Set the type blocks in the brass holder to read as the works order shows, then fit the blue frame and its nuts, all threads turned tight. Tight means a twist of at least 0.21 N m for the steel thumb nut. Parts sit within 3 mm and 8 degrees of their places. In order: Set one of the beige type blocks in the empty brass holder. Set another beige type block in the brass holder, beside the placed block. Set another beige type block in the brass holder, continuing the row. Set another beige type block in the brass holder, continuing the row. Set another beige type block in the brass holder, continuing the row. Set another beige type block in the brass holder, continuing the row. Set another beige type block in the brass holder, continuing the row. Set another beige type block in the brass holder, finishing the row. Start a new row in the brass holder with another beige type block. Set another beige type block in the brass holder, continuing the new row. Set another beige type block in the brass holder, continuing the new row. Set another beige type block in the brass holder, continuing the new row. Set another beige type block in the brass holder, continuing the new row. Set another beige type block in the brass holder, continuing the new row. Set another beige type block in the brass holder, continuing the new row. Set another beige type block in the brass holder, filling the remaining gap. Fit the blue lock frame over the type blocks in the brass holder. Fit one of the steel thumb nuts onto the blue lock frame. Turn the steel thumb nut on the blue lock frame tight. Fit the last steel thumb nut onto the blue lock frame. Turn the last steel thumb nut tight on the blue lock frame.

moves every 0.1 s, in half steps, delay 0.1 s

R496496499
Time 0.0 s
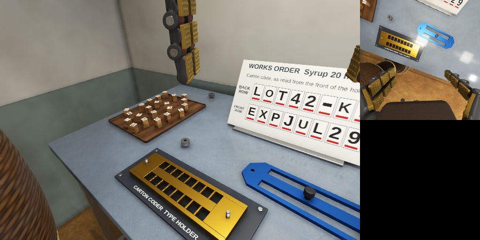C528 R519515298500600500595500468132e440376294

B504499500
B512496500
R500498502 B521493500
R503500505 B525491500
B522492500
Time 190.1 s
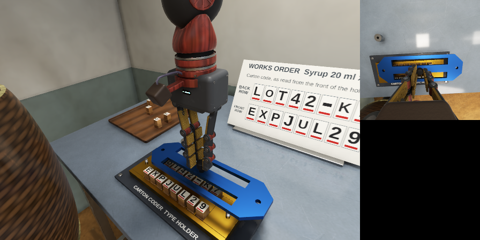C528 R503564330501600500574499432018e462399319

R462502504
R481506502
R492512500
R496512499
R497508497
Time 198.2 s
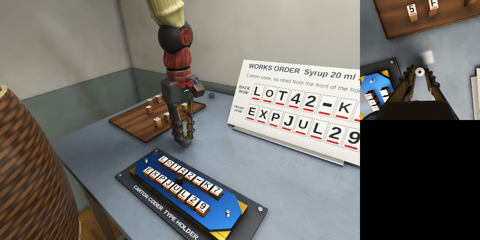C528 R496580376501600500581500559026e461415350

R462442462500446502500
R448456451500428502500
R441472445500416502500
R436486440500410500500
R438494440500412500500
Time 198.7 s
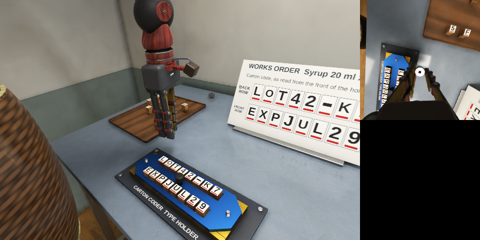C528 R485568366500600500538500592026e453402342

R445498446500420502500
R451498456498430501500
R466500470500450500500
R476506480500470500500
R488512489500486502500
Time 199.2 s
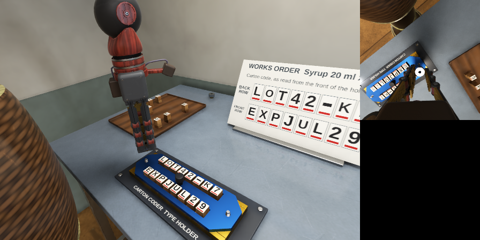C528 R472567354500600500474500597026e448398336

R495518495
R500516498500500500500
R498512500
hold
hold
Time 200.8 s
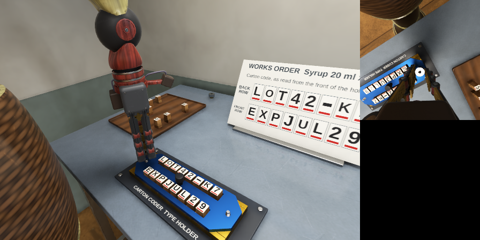C528 R471574353500600500465500594026e451403338

R496506499
R498504500
hold
R499496498
hold
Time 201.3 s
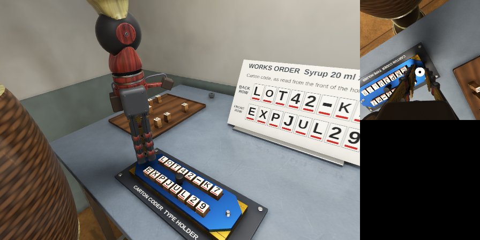C528 R471575353500600500465500594026e452404339

hold
hold
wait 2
R500496498500522498500
R500496498500550498500
R500496498500580500500
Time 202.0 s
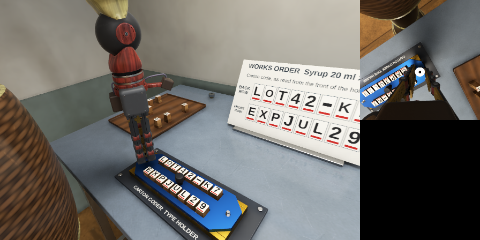C528 R471575353500600500467500594026e452404339

R500496498500600500500
R500496498500610500500
R500496500500612500500e501502506
R500496500498612500500
R500496500498612500500
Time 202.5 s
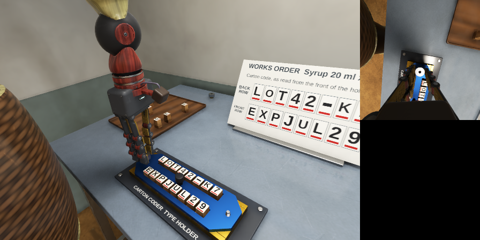C528 R471575352500600500557500582026e452404339

R500496500500612500500
R500498500500612498500
R500498500500612498500
R502498500500612500500
R502496500500612500500
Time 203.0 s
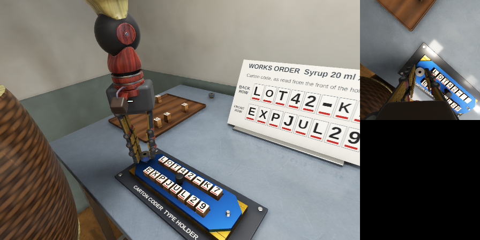C528 R470575352500600500600500491026e453404340

R502496500500612498500
R502496500500612498500
R502496500500612498500
R502498500500612498500
R502498499500612498500
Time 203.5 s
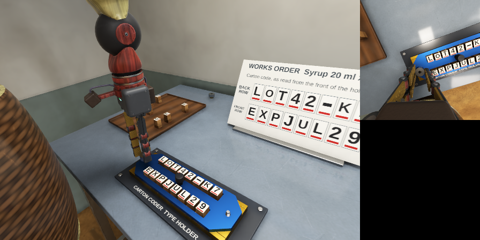C528 R470575352499600500542500409026e453404340

R502498499500612498500
R504498499500612498500
R504498499500612498500
R504498499500612500500
R504498499500612500500
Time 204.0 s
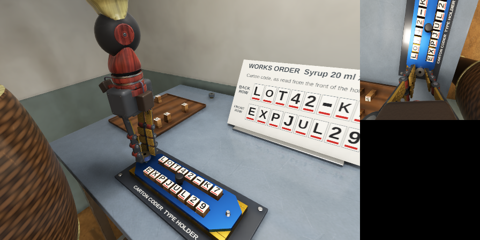C528 R470575352500600500451500413026e455403341

R502498499499612498500
R502498499499612498500
R502496499498612500500
R502496499500612498500
R503494497500608498500
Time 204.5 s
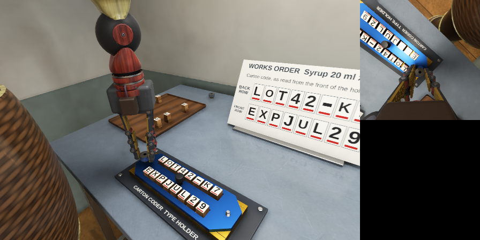C528 R470575353499600500400499510026e460402345

R503494497500584498500
R502492499499554498500
R502492499499526498500
R502492499500508498500
Re493498494
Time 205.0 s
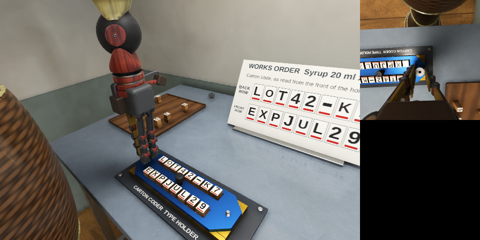C528 R470575353499600499427500568026e462402346

Re487502493
Re491498494
hold
hold
R500496498500500498510
R501498496
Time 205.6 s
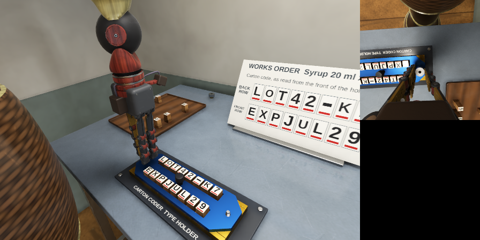C528 R470575353499600500428500569026e461402345

R501498496500496498500
R500498498500492498500
hold
hold
R495498497500498500500
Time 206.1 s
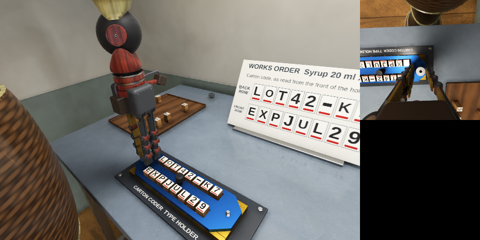C528 R471575352500600500426500567036e461402345

hold
hold
hold
hold
hold
R496500499
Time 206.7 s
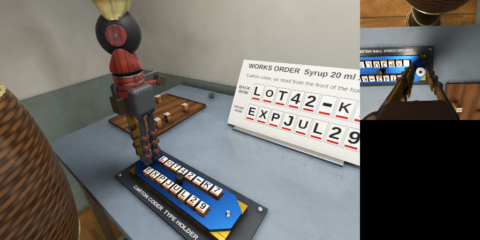C528 R471575352500600500425500566036e461402345

hold
hold
hold
R499496498500478500500
R499496498500450500500
R497498497500422500500
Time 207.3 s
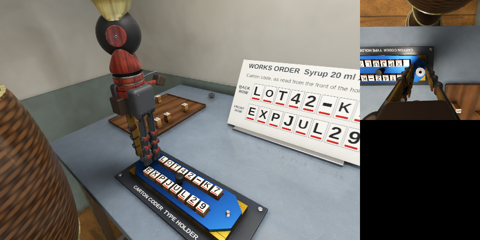C528 R471575352500600500421500561036e462402346

R496498499502402500500
R496498499502392500500
R497496497500390500500
R497496497500390500500
R498496500500392500500
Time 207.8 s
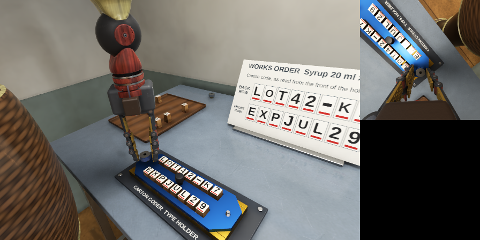C528 R471575352500600500403500476036e461402345

R498496500500392500500
R499496498500392500500
R499496498502390500500
R499496498502390500500
R499498498500392500500
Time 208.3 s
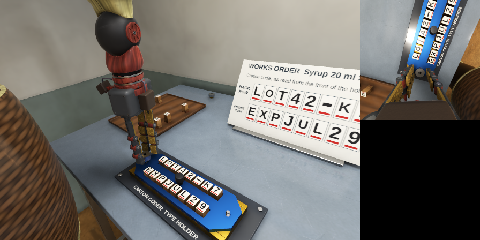C528 R471575352500600500471500404036e462402345

R498498500500392500500
R496496499500392500500
R497496497500392500500
R499496498500390500500
R498498500500390500500
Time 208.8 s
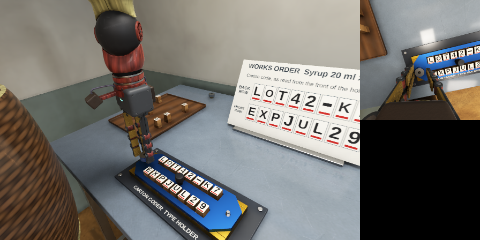C528 R471575352500600500568500426036e462402345

R498498500500392500500
R496498499500392500500
R497496497500390500500
R497496497502390499500
R498496500502392500500
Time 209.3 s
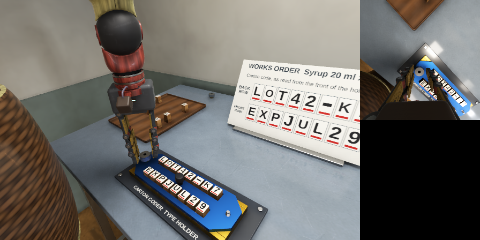C528 R471575352500600499598500522036e462402346

R496496499500392500500
R496498499500392500500
R498498500500396500464
R499496498500420500500
R497498497500448498500
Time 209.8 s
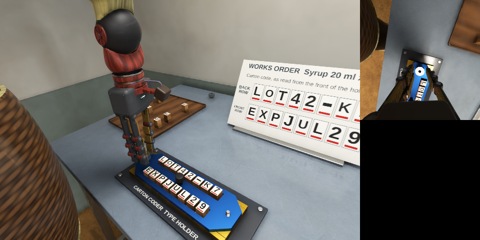C528 R471575352500600500533500595036e462402346

R497498497500476498500
hold
R497496497500500500500
hold
hold
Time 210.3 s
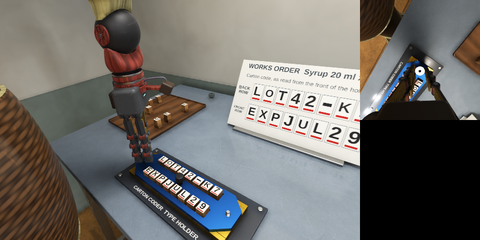C528 R471575352501600500509500600026e461402345

hold
R497496497500524500500
R497496497500552500500
R497496497500580500500
R496496499500602500500
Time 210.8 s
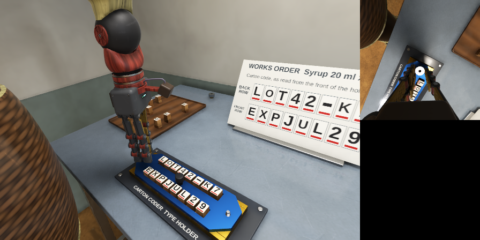C528 R471575352500600500527500596026e461402345

R496498499500612500500
R496498499500612500500
R498498501500612500500
R498498501500614498500
R500498502500614498500
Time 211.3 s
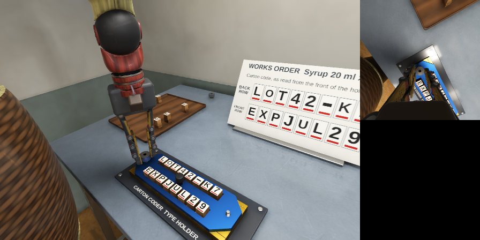C528 R471575352500600500593500537026e462402346

R500498502502612499500
R501498502502612499500
R501498502500612498500
R503498503500614498500
R504498501500614498500
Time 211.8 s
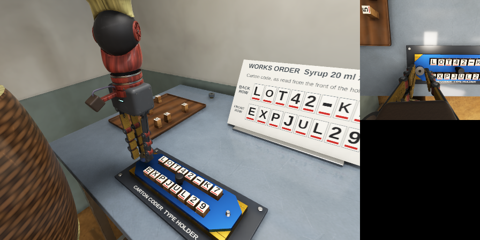C528 R470575352500600500570500429026e461402346

R504496501500612498500
R506496499500608498510
R506496499500584498500
R507496497500554498500
R505496497500526500500
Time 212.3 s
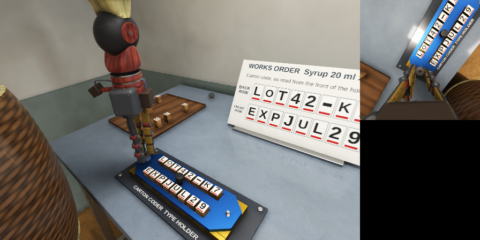C528 R470575353500600500480500402026e462402346

R505496497
hold
hold
hold
hold
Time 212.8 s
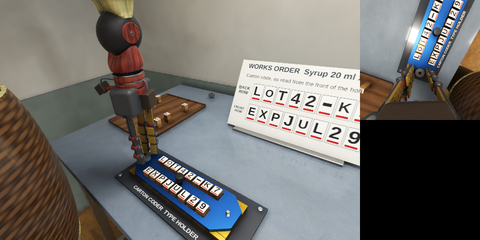C528 R471575352500600500469500405036e462402346

hold
hold
hold
R498498500500478500500
R496498499500450500500
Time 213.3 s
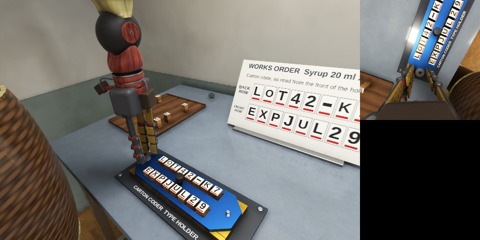C528 R471575352500600500469500405036e462402346

R497496497500424500500
R499496498500404500500
R500496500502394500500
R498498500502392500500
R497498497500392500500
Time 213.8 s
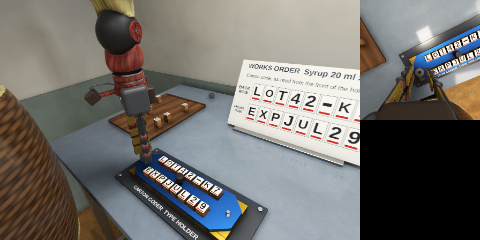C528 R471575352500600500550500414036e462402346

R497498497500392498500
R498496500500394498500
R498496500500394500500
R498498500500392500500
R497500497500392500500
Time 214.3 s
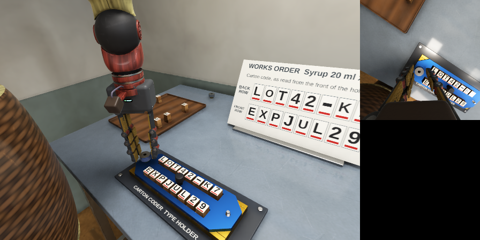C528 R471575352500600500600500498036e461402345

R499496498500394500500
R497496497500394500500
R496498499500394500500
R498498500500392500500
R496498499500392500500
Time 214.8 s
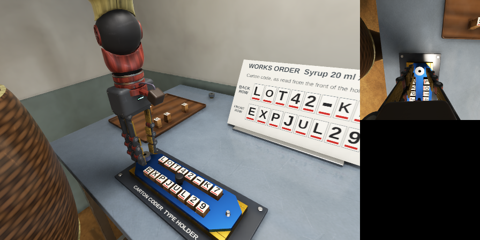C528 R471575352500600500562500578036e461402345

R498496500502394500500
R499496498502394500500
R497498497500398500464
R496498499500422500500
R496498499500450500500
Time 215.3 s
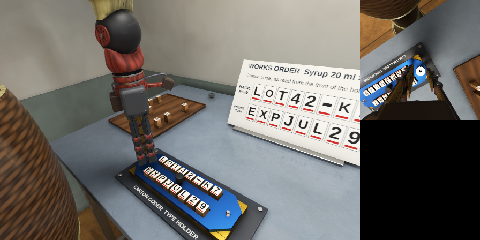C528 R471575352500600500460500592036e462402345

R499498498500476498500
R497498497500492498500
hold
hold
hold
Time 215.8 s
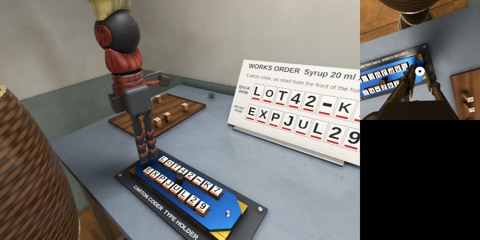C528 R471575353500600500445500584027e461402345

hold
R499496496500524500500
R499498496500550500500
R499498496500576500500
R499498496500596500500
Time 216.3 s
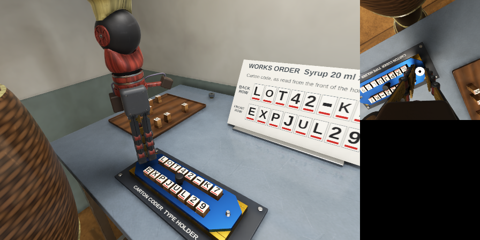C528 R471575353500600500467500594026e461402345

R499498496498606500500
R499498498498608500500
R499498498500608500500
R499498498500608500500
R499498498498608500500
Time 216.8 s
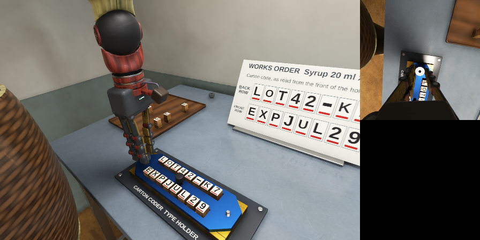C528 R471575352500600500559500581026e461402345

R499498498498608500500
R498498500500608498500
R498498500500608498500
R500498500500608500500
R500498500500608500500
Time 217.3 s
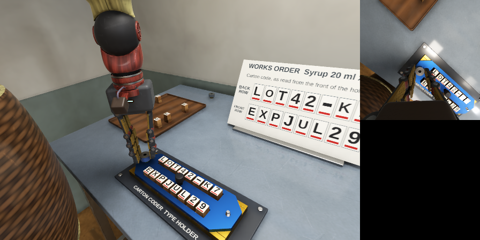C528 R470575352500600500600500494026e461402345

R500498500500606498500
R500498500500606498500
R500498498500606498500
R502498499500606500500
R502498499500608500500
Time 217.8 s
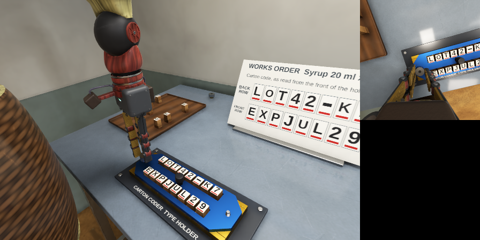C528 R470575352500600500549500413026e461402345

R502498499500602498510
R502496499500578498500
R502496499500552500500
R502496499500526500500
hold
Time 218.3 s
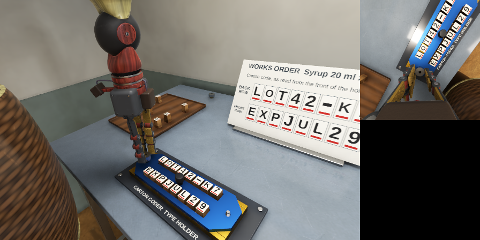C528 R471575352500600500480500402030e462402346

hold
R496498499
hold
hold
hold
